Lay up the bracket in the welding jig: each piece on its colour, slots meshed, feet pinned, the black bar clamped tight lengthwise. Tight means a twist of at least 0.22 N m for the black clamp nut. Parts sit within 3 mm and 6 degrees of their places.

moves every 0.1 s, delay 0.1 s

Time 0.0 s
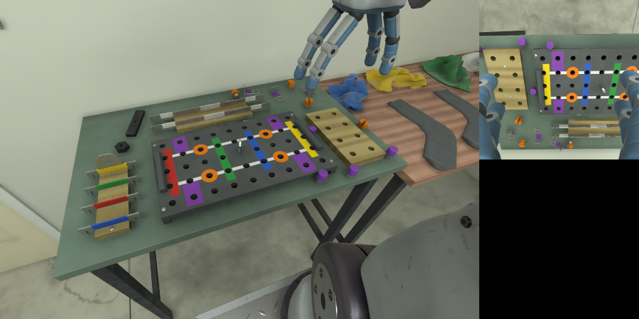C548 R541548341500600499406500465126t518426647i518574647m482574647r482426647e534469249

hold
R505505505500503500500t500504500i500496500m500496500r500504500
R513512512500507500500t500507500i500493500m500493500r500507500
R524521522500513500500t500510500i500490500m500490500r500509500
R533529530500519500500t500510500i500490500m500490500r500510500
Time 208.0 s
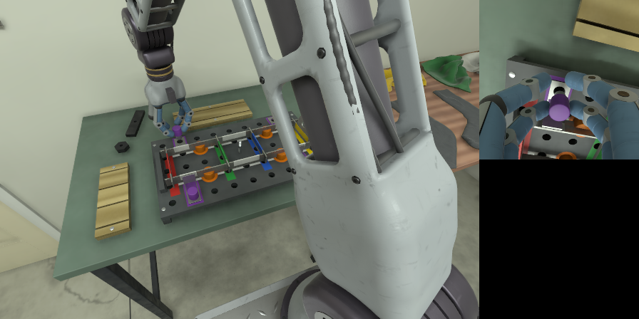C548 R451603372500600499583500556014t518485646i518514646m482517647r482483647e499488310

R500500500m500482494
R500503499501500501500r500518493
R500505499501500502500
R500506499
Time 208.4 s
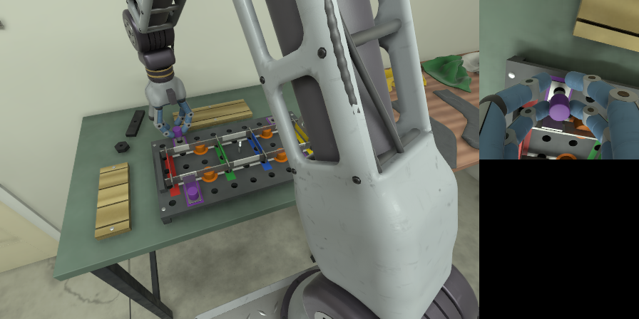C548 R451604371499600500583501556014t518485646i518514646m482517647r482483647e499488310

R501506500m500481492r500519492
R500507500
R500508500
R500509500m500480492r500520492
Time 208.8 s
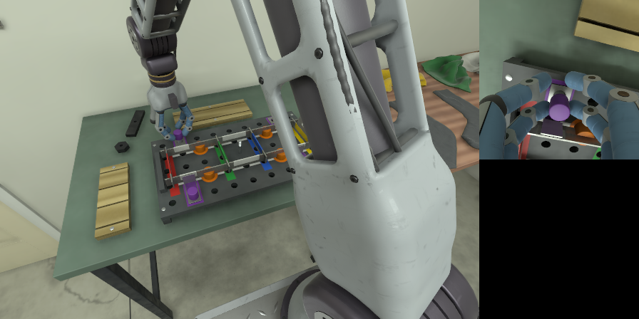C548 R451607371498600500583501556014t518485646i518514646m482517647r482483647e498488310

R500508500
R500505500r500520491
Rm500480491
Rm500479491r500521491
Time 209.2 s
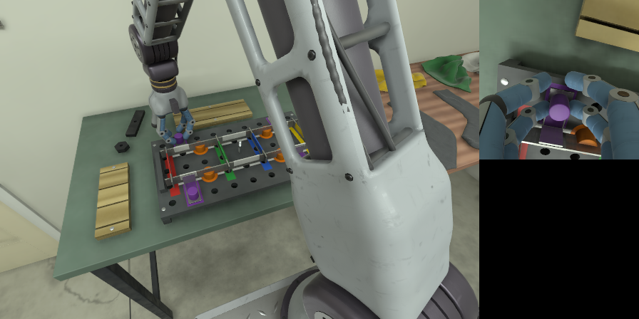C548 R451610371498600500583501556014t518485646i518514646m482517647r482483647e498489312

R500500500
Rt500498500i500503500m500481491r500519491
R500499500t500495500i500506501m500485492r500515492
Rt500492500i500509500m500489492r500511493
Rt500492500i500508500m500492493r500508494
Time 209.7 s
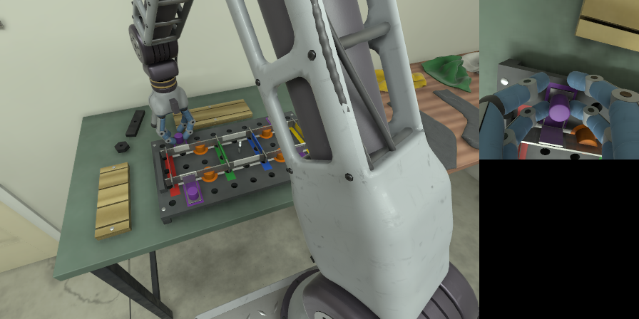C548 R451610371498600500583501556021t518481646i518518647m482517646r482483646e498490312

Rt500495500m500493495r500507495
Rm500494496r500506496
Rm500496498r500505497
R500497500t500499500i500502500m500498499r500502499
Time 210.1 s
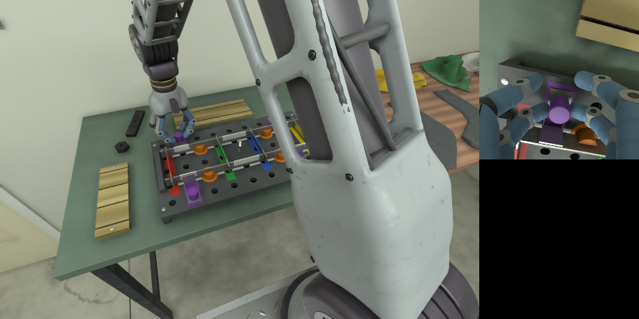C548 R451610371498600500583501556033t518475647i518524646m482518643r482482643e498489312

R500488500m500499500r500501500
R501475500t500499500m500501501r500499501
R504459500500499500500m500502501r500498501
R510451501501496500500m500504502r500495502
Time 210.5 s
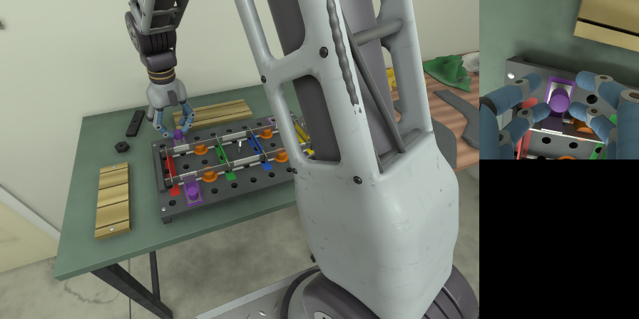C548 R451603371498600500582501557036t518474647i518526646m482519644r482482644e499488310

R529458503501489499500m500506502r500493502
R549473505500482497500m500506502r500494502
R561488507500479497500
R563496507500478497500
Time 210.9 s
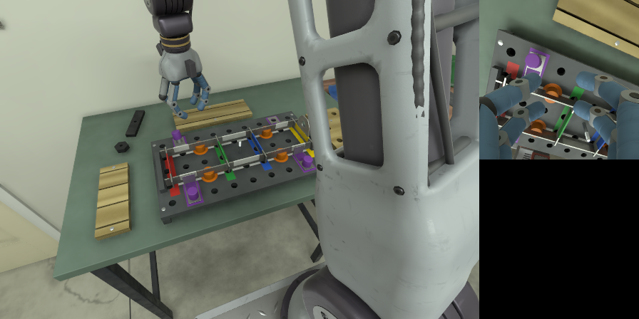C548 R466587373500600501570499571036t518474647i518526646m482525646r482475646e509480302

R564500507500477496500
R564500507500476496500
R564500507500476496500
R564500507500477496500
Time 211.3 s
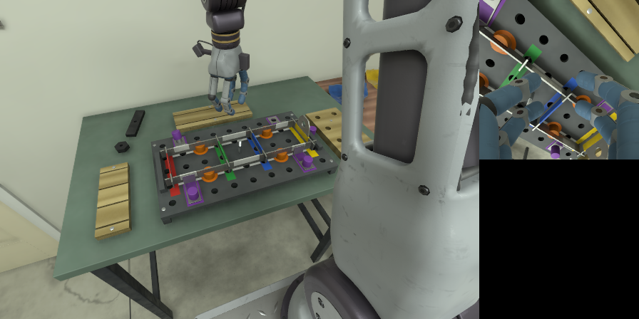C548 R494587376503600502542497591036t518474647i518526646m482526646r482474647e520477299

R564500508500477496500
R564500508499477496500
R564500507499477495500
R563501507499477495500
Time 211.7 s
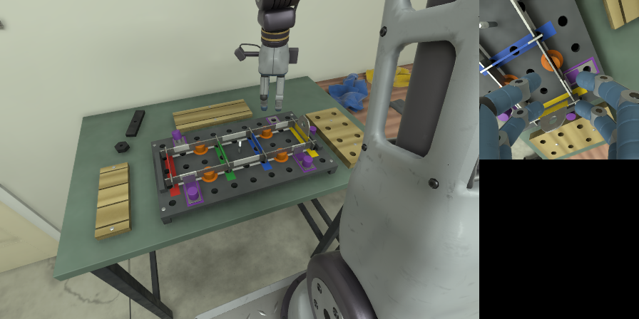C548 R521587379507600503509497600036t518474647i518526646m482526646r482474647e529475298

R563503507499477496500
R560508507498478496500
R550520505498482496500
R538531504499486497500
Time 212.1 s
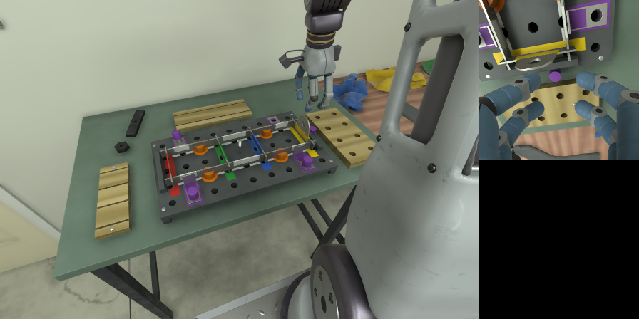C548 R547589382511599504477499597036t518474647i518526646m482526646r482474647e537476300

R522534503500491498500
R509529501
R502518501
hold
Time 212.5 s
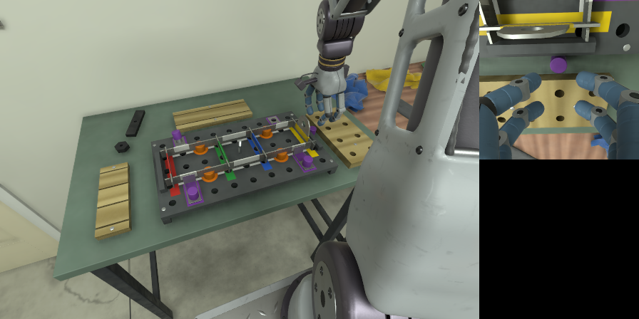C548 R556602383513599504466500594036t518474647i518526646m482526646r482474647e541479308

hold
hold
R500509500
R501518500
R501521500
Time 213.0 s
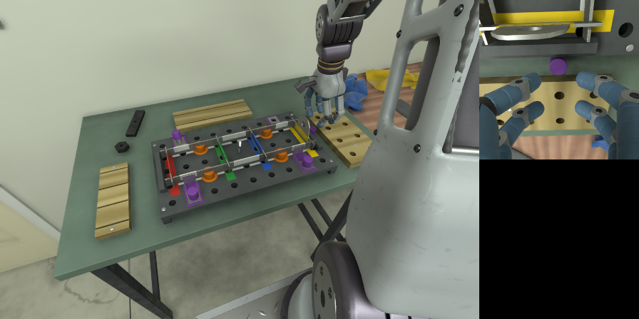C548 R556604383513599505467500594036t518474647i518526646m482526646r482474647e541480309

R501519500
R500517500
R500514500
R500507500
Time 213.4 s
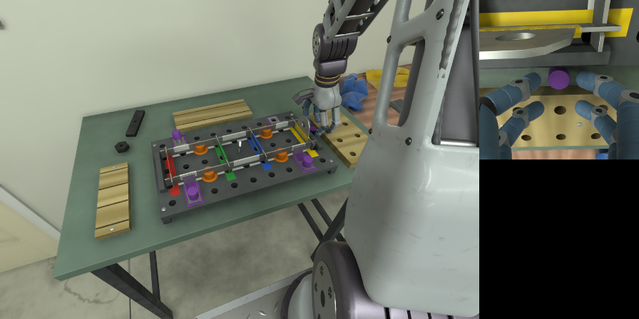C548 R556613383513599504467500594036t518474647i518526646m482526646r482474647e542483314

hold
hold
Rt500503500i500497500m500497500r500503500
Rt500507500i500493500m500493500r500507500
Rt500510500i500490500m500490500r500510500
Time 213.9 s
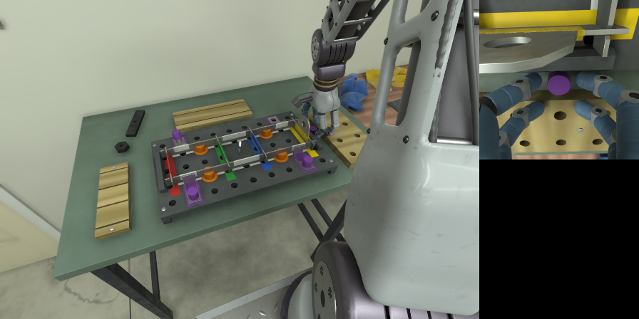C548 R556614383513599504467500594033t518476647i518525646m482525647r482475646e542484316

Rt500502499i500497499m500497499r500503499
Rt500505498i500492497m500492497r500509497
Rt500506498i500492497m500492497r500508497
R500495500i500492498
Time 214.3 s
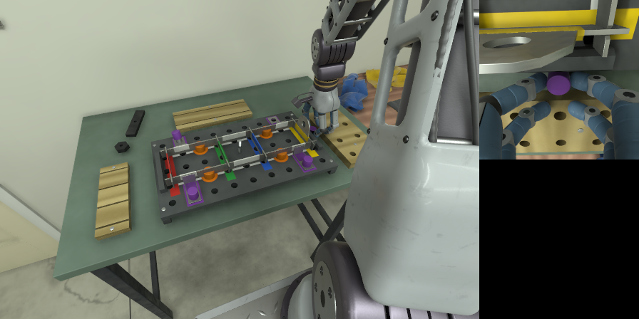C548 R556614383513599504467500594020t518482646i518518645m482516645r482484645e542484316

R500487500
R500477500i500491498m500498500r500502500
R500468500t500506498m500498500r500502500
R493460503499497500500t500507498i500490497m500498500r500502500
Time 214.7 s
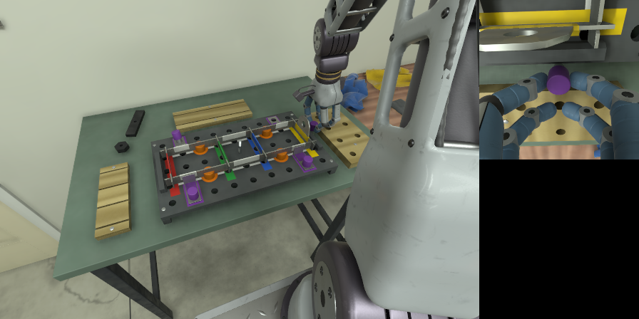C548 R556608383513599505467500594019t518482646i518518646m482510644r482489644e541482312

R482454508499491500500
R466461514500483500500
R452478520500476500500
R446500523500473500500
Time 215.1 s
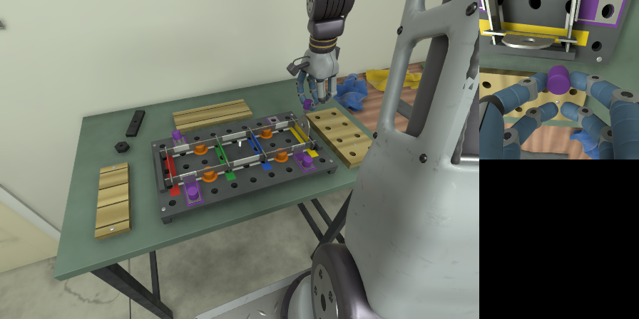C548 R546591388512599507450500587019t518483646i518518646m482509644r482491643e538478304

R450516522500474500500
R462525516500481500500
R479529509500490501500
R493522503501496501500
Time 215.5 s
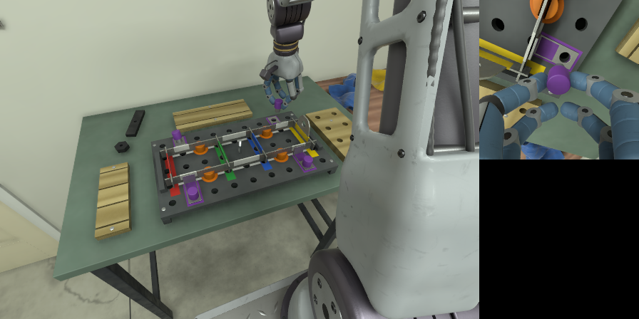C548 R527598396510599510425501566019t518483646i518518646m482509644r482491643e531482312

R499511500
hold
hold
hold
R501503501
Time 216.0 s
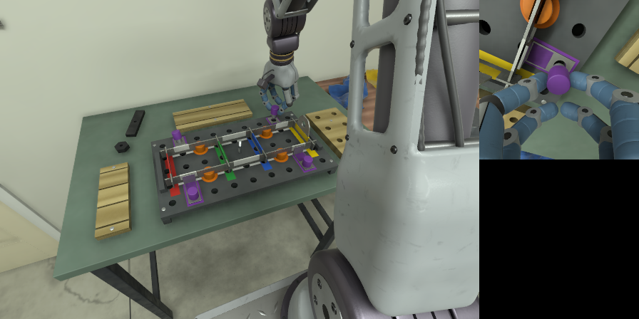C548 R526602396509599510424500565019t518483646i518518646m482509644r482491643e530483315

R501505502
R501506502
R500505501
R500506500
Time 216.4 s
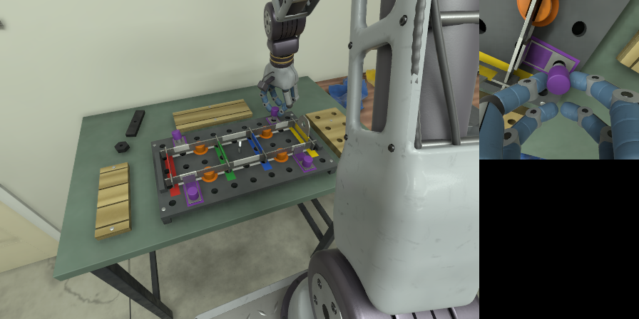C548 R527605397509599510424500565019t518483646i518518646m482509644r482491643e530484316

R500505499
R500506499
R500507500
R500508500
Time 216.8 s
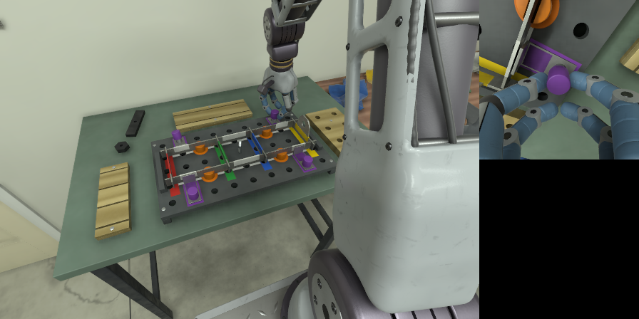C548 R527607397509599511424500565019t518483646i518518646m482509644r482491643e530485317

R500507500
R500505500
hold
hold
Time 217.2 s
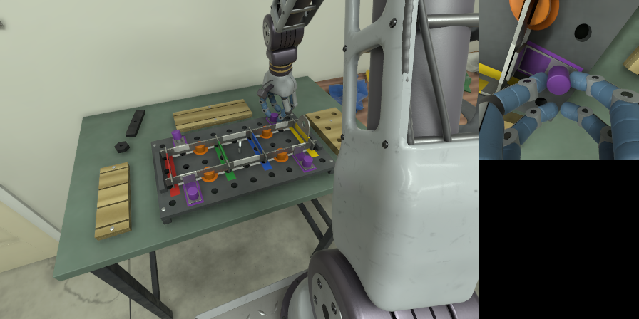C548 R527610397509599510424500565019t518483646i518518646m482509644r482491643e529486319

hold
Rt500503499i500495499
R500499500t500501500i500499500
Rt500499500i500501500m500501500r500499500
hold
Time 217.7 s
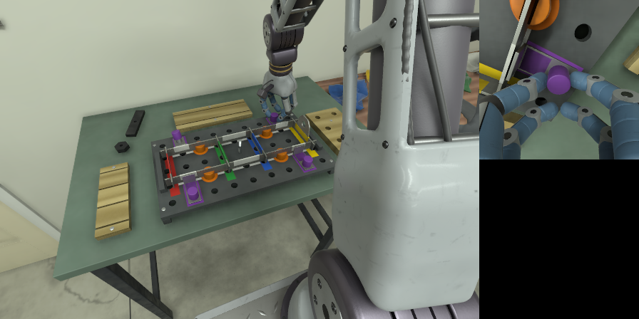C548 R527610397509599510424500565021t518482647i518519647m482509644r482491643e529486319

Rt500499499i500501499m500502500r500498500
Rt500499499m500502500r500498500
Rt500495500i500505500m500506501r500494501
Rt500494501i500506501m500511502r500489502
Rm500512502r500489502
Rt500498500i500502500m500509502r500491502
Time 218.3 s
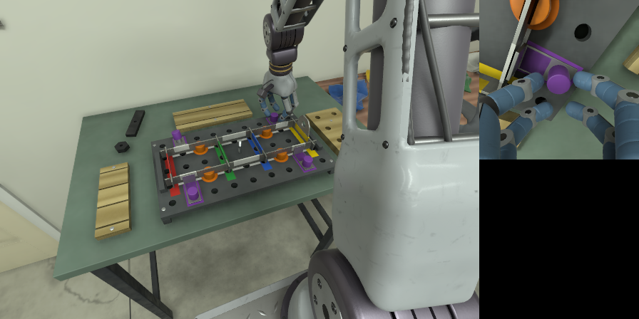C548 R527610397509599510424500565032t518476647i518524647m482517645r482483645e529486319

Rm500505501
Rm500503501r500497501
hold
hold
R500488500t500499500i500502500m500502500r500498500
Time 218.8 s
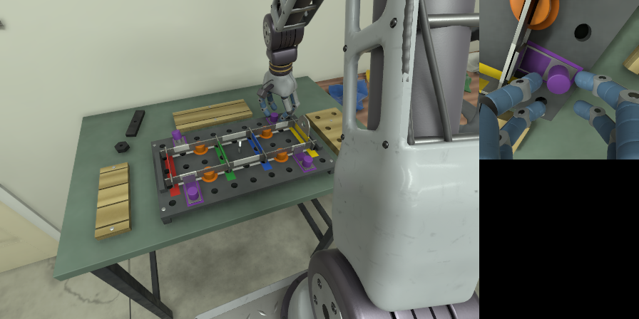C548 R527610397509599510424500565034t518475646i518525646m482524647r482476647e529486319

R497476499499502500500
R481473494499512501500i500501500
R462478490498523501500
R448484485498531501500
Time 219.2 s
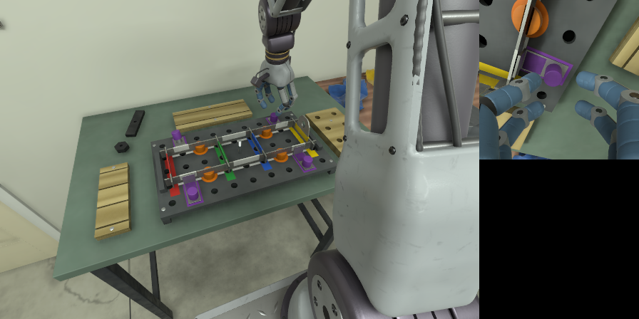C548 R521601395509599508432500574036t518474646i518526646m482526647r482474647e528484315

R441490483498535500500
R439494482498537500500
R439496482498537500500
R440495482498537499500
